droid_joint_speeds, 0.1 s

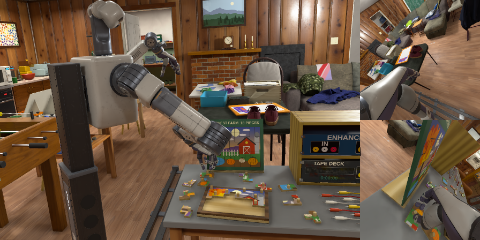R joints 42 37 -85 115 12 -101 115, 430 -158 43, 0 0 -100, 79 -62 0, 18, tips 15 31 125, 23 63 125, 6 63 125, -10 40 66, -21 39 59. L joints 76 57 -44 110 66 -98 40, 551 295 446, 0 0 -100, -100 0 0, 96, tips 15 12 123, 21 -106 124, 4 -106 125, -13 -107 122, -28 -104 102. Torso joints 753. Base. Camera -388 -1172 611, 54 80 -25, 82 -57 -6

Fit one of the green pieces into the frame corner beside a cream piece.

[-0.04, -0.01, -0.02, -0.07, -0.05, 0.07, 0.01, 0.82, 0.000, 0.000, 0.000, 0.000, 0.000, 0.000, 0.000, 0.000, 0.000, 0.000, 0.000, 0.000, 0.000, 0.000, 0.000, 0.00, 0.00, 0.00, 0.00, 0.00, 0.00, 0.00, 0.00, 0.000, 0.000, 0.000, 0.000, 0.000, 0.000, 0.000, 0.000, 0.000, 0.000, 0.000, 0.000, 0.000, 0.000, 0.000, 0.000, 0.000, 0.000, 0.00]
